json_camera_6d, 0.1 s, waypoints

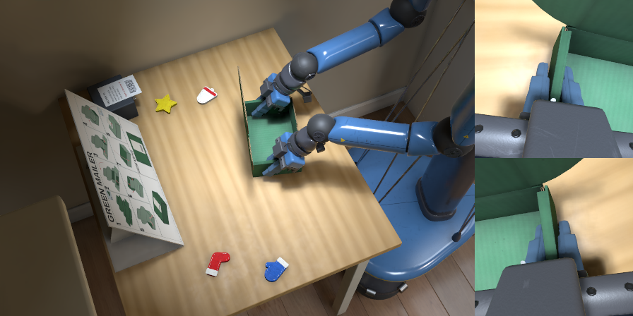R 59 -144 1758, -56 48 68, -13 -85 50, 14. L 86 30 1646, -58 48 66, -14 -86 50, 15. Base. Camera 1468, -3 -51 -86
{"right": {"position": [0.059, -0.144, 1.758], "rotation": [-0.820, -0.196, -0.538, -0.126, -0.854, 0.505], "gripper": 0.014}, "left": {"position": [0.086, 0.030, 1.646], "rotation": [-0.805, -0.193, -0.561, -0.141, -0.856, 0.497], "gripper": 0.015}, "base": [0.000, 0.000, 0.000]}

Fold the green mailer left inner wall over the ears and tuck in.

{"right": {"position": [0.059, -0.139, 1.766], "rotation": [-0.808, -0.197, -0.555, -0.139, -0.852, 0.505], "gripper": 0.011}, "left": {"position": [0.087, 0.040, 1.657], "rotation": [-0.809, -0.188, -0.556, -0.151, -0.849, 0.506], "gripper": 0.011}, "base": [-0.001, 0.000, 0.000]}
